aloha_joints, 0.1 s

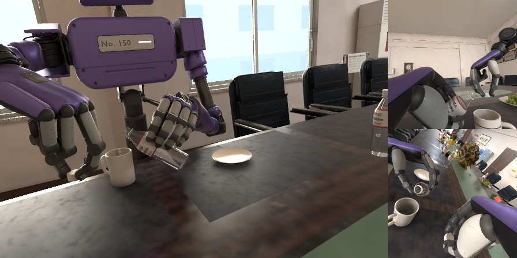R joints 76 47 -65 95 88 -66 -17, 812 -265 135, 0 0 -100, 50 87 0, 21, tips 27 56 217, 41 101 219, 11 104 219, -18 75 98, -39 73 89. L joints 13 12 -42 125 -21 -42 65, 695 -61 121, 55 -63 -56, -77 -12 -63, 53, tips 28 -41 218, 36 -120 219, 7 -120 219, -22 -119 213, -48 -119 191. Torso joints 381. Camera 1380 -196 334, -89 36 -26, 40 91 -9
[0.229, 0.218, -0.727, 2.178, -0.372, -0.733, 1.139, 0.31, 0.028, -0.041, 0.218, 0.036, -0.120, 0.219, 0.007, -0.120, 0.219, -0.022, -0.119, 0.213, -0.048, -0.119, 0.191, 1.335, 0.823, -1.139, 1.661, 1.540, -1.148, -0.300, 0.12, 0.027, 0.056, 0.217, 0.041, 0.101, 0.219, 0.011, 0.104, 0.219, -0.018, 0.075, 0.098, -0.039, 0.073, 0.089, 0.381]

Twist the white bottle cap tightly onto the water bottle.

[0.196, 0.205, -0.679, 2.176, -0.331, -0.676, 1.216, 0.22, 0.029, -0.071, 0.210, 0.036, -0.105, 0.216, 0.007, -0.112, 0.217, -0.022, -0.116, 0.212, -0.048, -0.119, 0.191, 1.343, 0.814, -1.138, 1.662, 1.548, -1.160, -0.305, 0.03, 0.029, 0.084, 0.208, 0.038, 0.088, 0.214, 0.010, 0.089, 0.211, -0.018, 0.075, 0.098, -0.038, 0.072, 0.090, 0.381]
